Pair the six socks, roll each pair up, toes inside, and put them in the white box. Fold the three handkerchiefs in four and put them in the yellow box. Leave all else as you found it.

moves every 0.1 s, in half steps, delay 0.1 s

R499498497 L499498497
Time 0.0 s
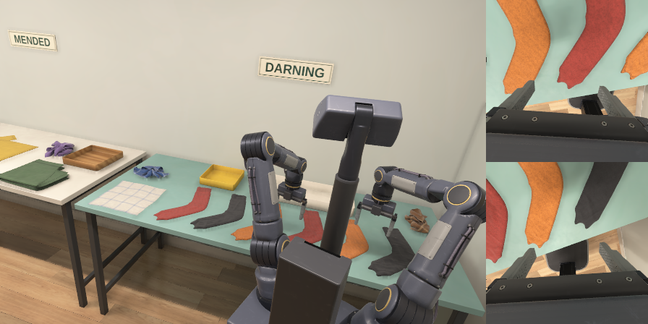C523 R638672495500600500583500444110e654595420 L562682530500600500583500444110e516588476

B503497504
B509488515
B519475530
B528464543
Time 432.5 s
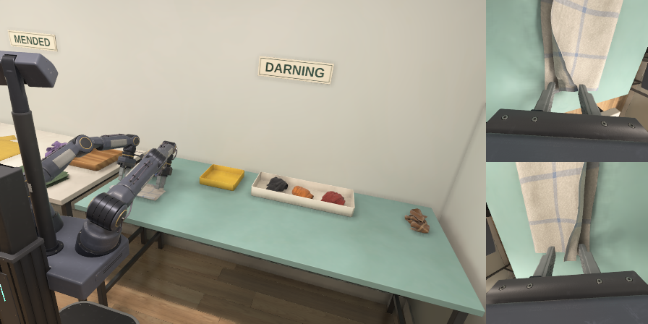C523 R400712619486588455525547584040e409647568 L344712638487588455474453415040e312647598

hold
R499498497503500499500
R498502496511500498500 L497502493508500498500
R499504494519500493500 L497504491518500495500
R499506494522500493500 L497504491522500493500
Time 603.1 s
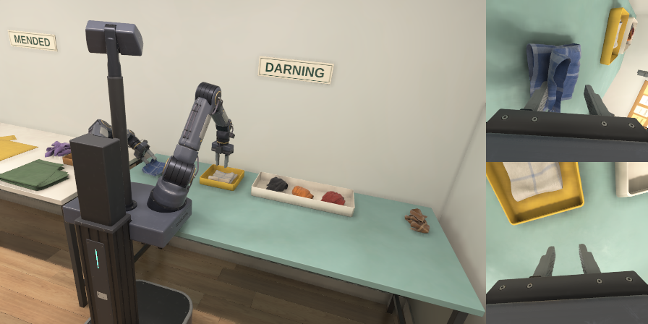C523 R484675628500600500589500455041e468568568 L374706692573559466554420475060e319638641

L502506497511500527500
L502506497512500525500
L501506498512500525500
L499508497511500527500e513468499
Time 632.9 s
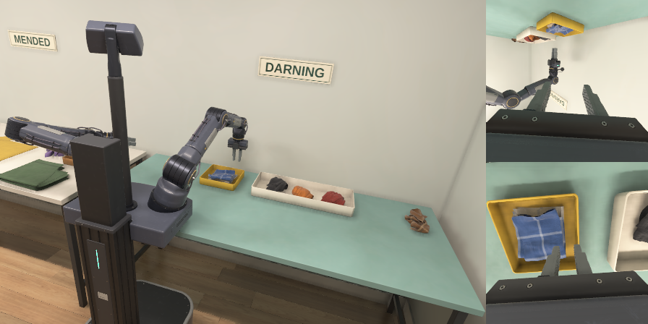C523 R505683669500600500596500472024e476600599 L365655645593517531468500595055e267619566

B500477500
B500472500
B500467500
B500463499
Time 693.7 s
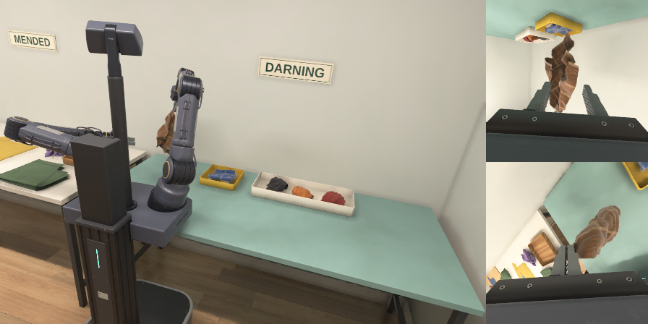C523 R415612661468587539554550433002e450561562 L363655646593517532467500595055e266619567

L501492506490494493500
L501488513483490489500
L501484517477488485500
L499484523470484480500
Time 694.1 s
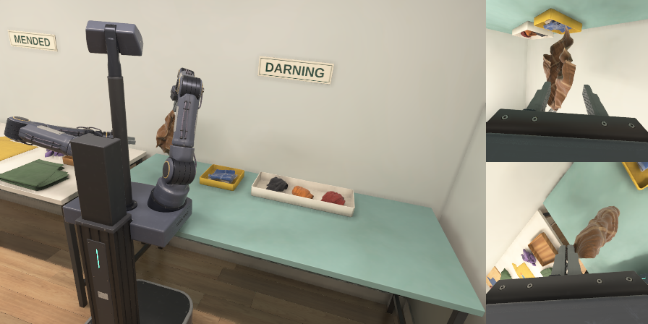C523 R415611661468587539554550433002e450561562 L363654648593515535464508593055e266619567

L497482527463482476500
L496482531458480470500
L492482538451476465500
R501500498 L490484541444474461500
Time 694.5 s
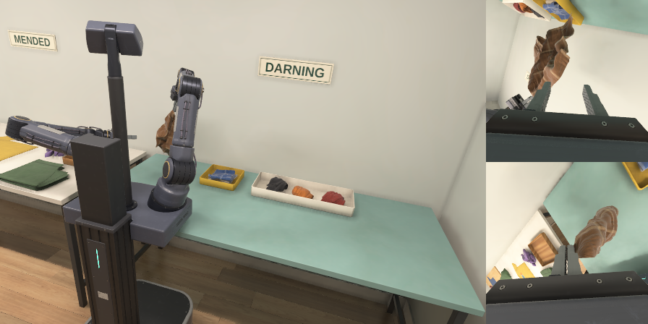C523 R415611661468587539554550433002e450561562 L362650654590509543457538582055e266619569

L488486544439474458500
L487492546432474453500
R502498497 L484498547427472450500
L482504546424470445500
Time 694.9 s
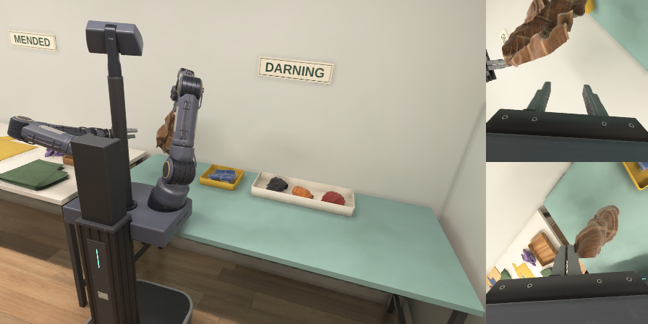C523 R415612662468587539554550433002e450561562 L359648663583505556463579548055e266620572

L480512542419470442500
L482520538415470437500
L484528535411470435500e504494519
L487534527408470433500e506494520
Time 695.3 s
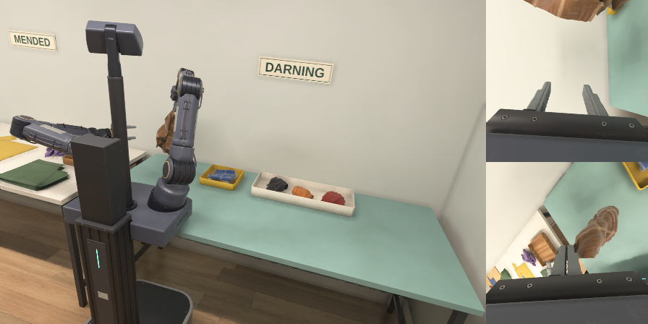C523 R415612661468587539554550433002e450561562 L355651673572509569498599489055e266620575

L491538521408470433500e506496520
L497544512406468429500e504502519
L503546502406470429500e506500520
L510546492404470428500e507496519
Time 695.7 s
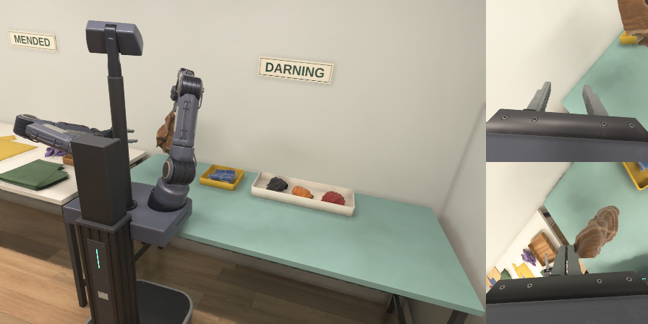C523 R415612661468587539554550433002e450561562 L353659678564523573550559437055e267620579

L517544485403468429500e506496520
L525540476402470431500e507498522
L532536469400470430500e506500520
L540528461397470428500
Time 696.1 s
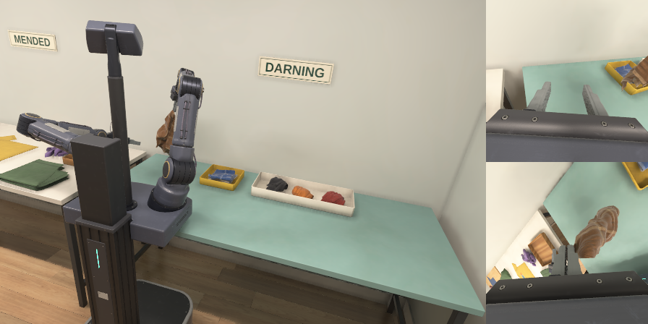C523 R415612661468587539554550433002e450561562 L356669676564539566576481437055e268619583

L542520458401472433500
L541512455404474439500
L543506452402476441500
L543500449403478444500
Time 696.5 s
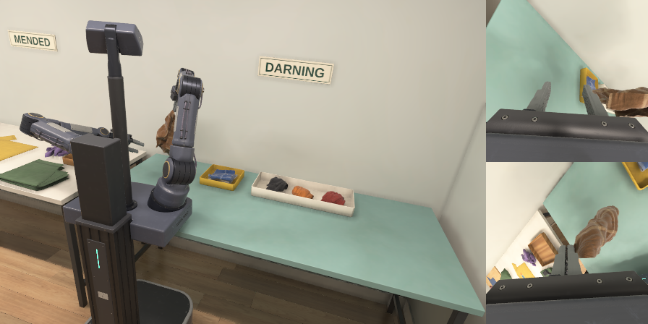C523 R415612662468587539554550433002e450561562 L364674668574547549557419491055e269620587

L537494448405480448500
L534486448406484450500
L531478453411488454500
L526472457417490455500
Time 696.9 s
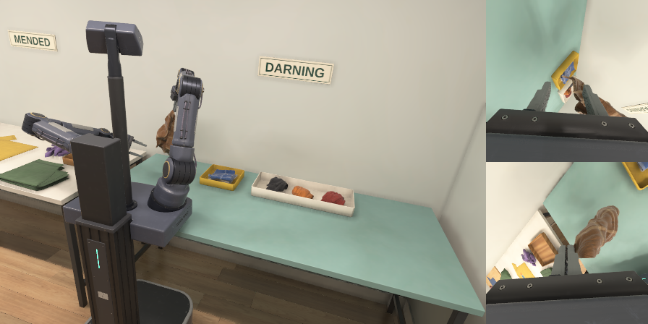C523 R415612661468587539554550433002e450561562 L372673658586542529520420556055e270620589

L521468464422494459500
L517464470431496462500
L513464477441498469500
L510466480449498472500
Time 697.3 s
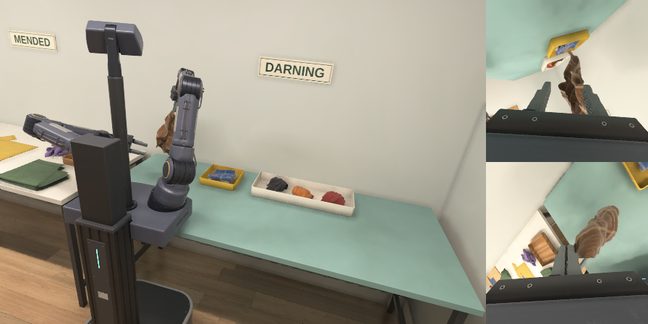C523 R415612662468587539554550433002e450561562 L376667651596526513498461592055e270622590

L507468486459500475500
L505474489467500481500
L503480492475500486500
L503486495487500491500
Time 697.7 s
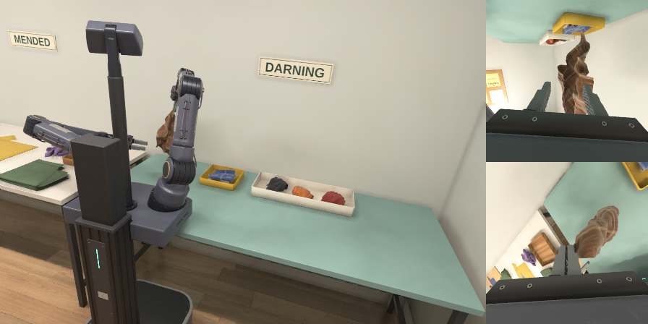C523 R415612662468587539554550433002e450561562 L378661648599512508493493599055e270623591

L502492497493500496500
hold
hold
hold
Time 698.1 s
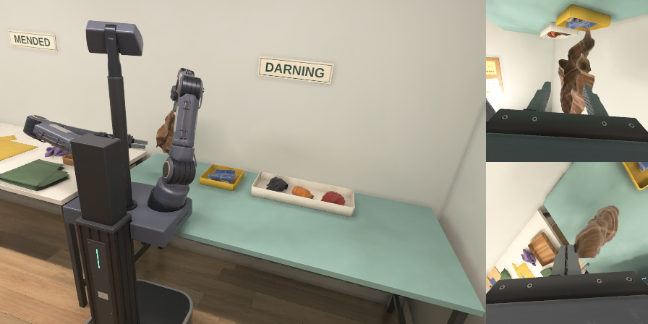C523 R415612662468587539554550433002e450561562 L378659647599509507493500600055e270624591

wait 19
L513498487500496500491
L525498476502490501500
L533498471502488501500
L534498474500486500500
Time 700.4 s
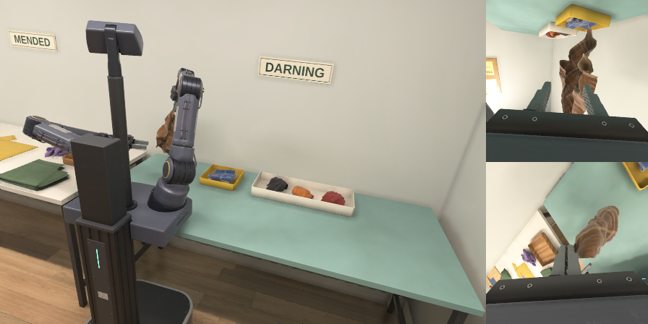C523 R415612662468587539554550433002e450561562 L380659645599509510490500599055e269624590

L535500480501488498500
L537498484501490498500
L540498493501492498500
L542500501500492500500
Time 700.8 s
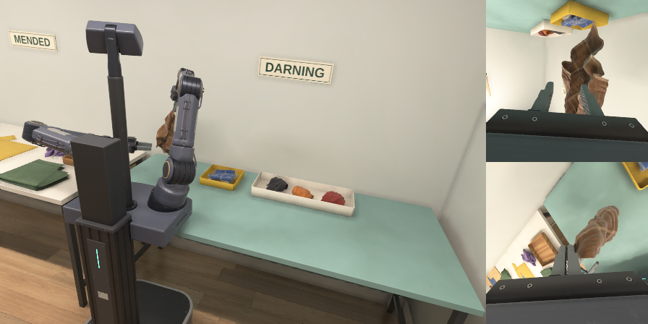C523 R415612661468587539554550433002e450561562 L387659641598508519481500598046e268630589

L543500507501494498500
L544500510501496498500
L542500509
L541500507500498500500
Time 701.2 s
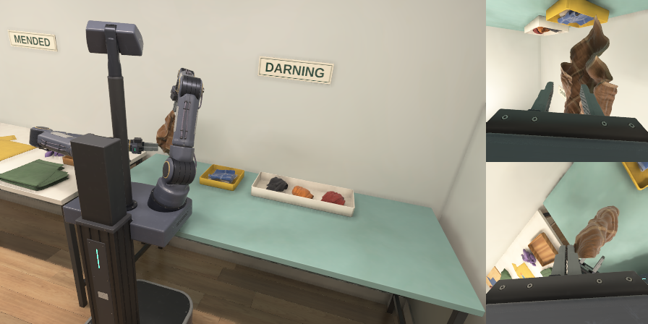C523 R415612662468587539554550433002e450561562 L396659643597507523477500597046e270639596

L541500507
L542498509
L542498509
L541498507
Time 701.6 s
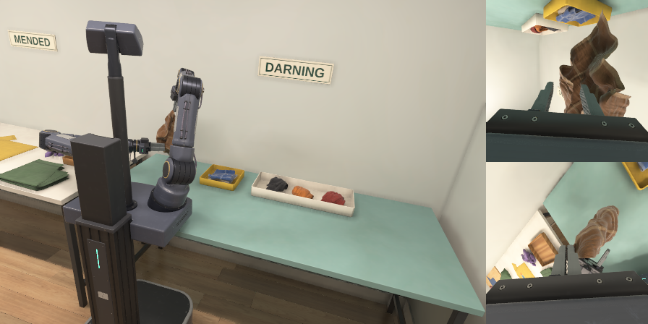C523 R415612662468587539554550433002e450561562 L405660645597507524476500597046e275645605

L525498502
L510498499
hold
hold
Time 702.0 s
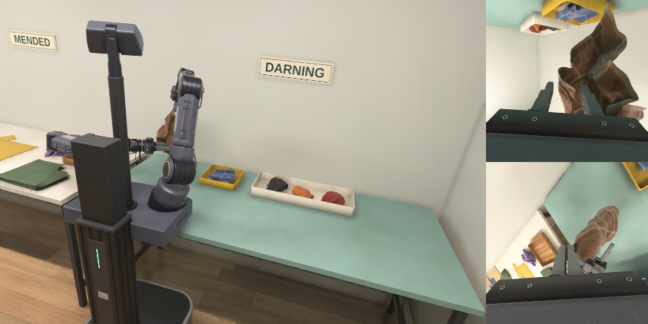C523 R415612661468587539554550433002e450561562 L410660647597507524476500597046e278648610

L501500498500500500466
L503500499
L504500498
L506500499
L506500499
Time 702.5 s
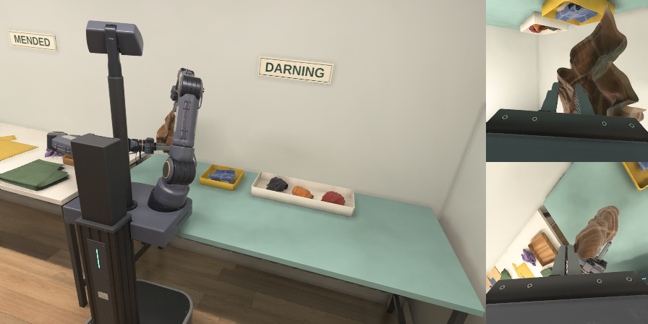C523 R415612662468587539554550433002e450561562 L410660647597507524476500597019e279648611

L506500499
L504500498
L504500498
hold
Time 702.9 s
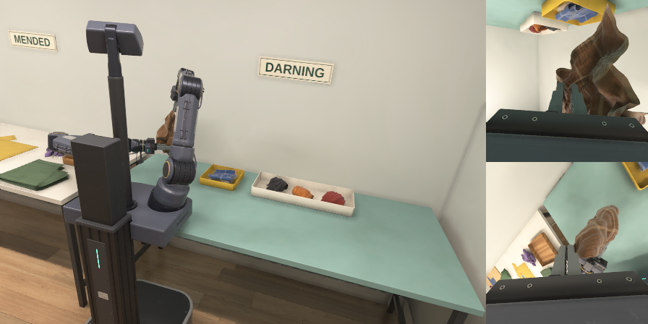C523 R415612662468587539554550433002e450561562 L411660647597507524476500597012e279649611

hold
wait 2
L502500497500500500497
hold
hold
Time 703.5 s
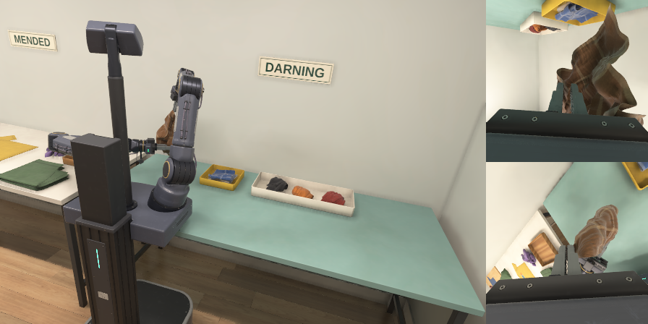C523 R415612661468587539554550433002e450561562 L411660647597507524476500597012e280649612

hold
L499498497502500501497
hold
L501498498500500500497
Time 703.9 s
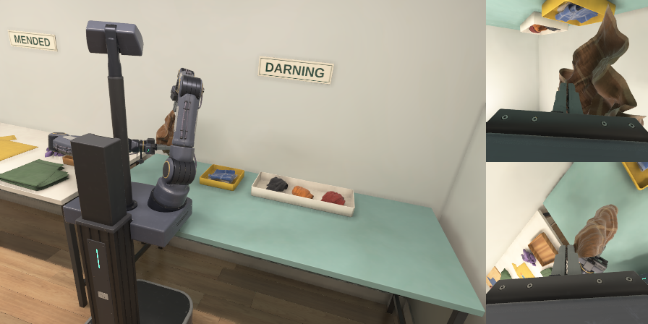C523 R415612662468587539554550433002e450561562 L411660647597507524476500597002e279649612

hold
hold
L502498497500500500506
hold
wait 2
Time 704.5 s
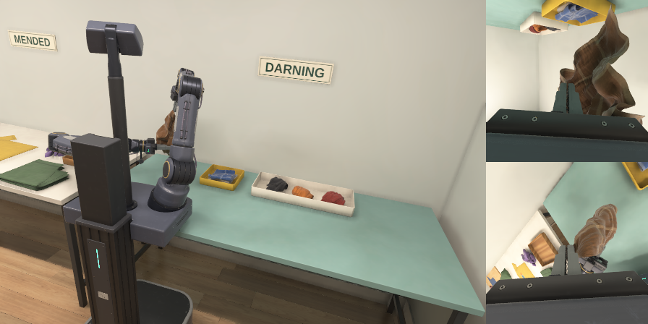C523 R415612662468587539554550433002e450561562 L411660647597507524476500597002e280649612

hold
hold
hold
R504500498496508502500 L486496500499504509500
R508502498491516503500 L470494502499506516500
